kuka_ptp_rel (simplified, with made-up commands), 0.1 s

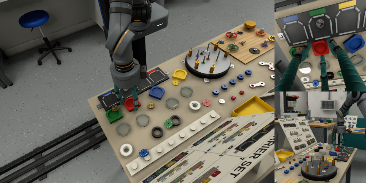R joints 19 19 29 105 -14 54 -84, 492 -276 22, 0 0 -100, -51 86 1, 63. Torso joints 702. Base. Camera 908 -438 616, -58 27 -77, 51 86 -8

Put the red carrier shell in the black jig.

PTP_REL {A1 0.02, A2 -0.03, A3 -0.15, A4 -0.03, A5 -0.06, A6 0.20, A7 -0.06}
GRIP(58.0)
